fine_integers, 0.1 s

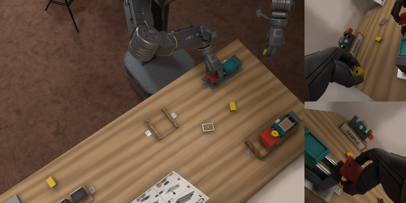R 486 -96 891, 18 -9 -98, 98 1 18, 52, tips 13 8 104, 20 73 105, 6 73 105, -9 36 47, -18 35 43. L 560 131 958, 11 -4 -99, -76 64 -11, 17, tips 13 -25 105, 20 -55 105, 5 -54 105, -8 -36 47, -18 -35 43. Base. Camera 789 -659 1955, -31 23 -92, 59 80 0
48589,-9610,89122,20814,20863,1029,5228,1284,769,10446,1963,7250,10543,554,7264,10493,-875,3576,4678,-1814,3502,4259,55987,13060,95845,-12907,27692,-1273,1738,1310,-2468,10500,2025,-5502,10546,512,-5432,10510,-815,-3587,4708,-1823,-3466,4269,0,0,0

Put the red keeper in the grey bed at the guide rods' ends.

48617,-9495,88722,20823,20869,1023,3730,1356,2068,10344,1909,6608,10537,541,6559,10402,-894,3597,4644,-1780,3500,4260,55992,13087,95822,-12908,27695,-1275,239,1400,-3860,10105,1895,-4694,10335,511,-4947,10330,-828,-3516,4772,-1794,-3469,4262,-1,-13,4
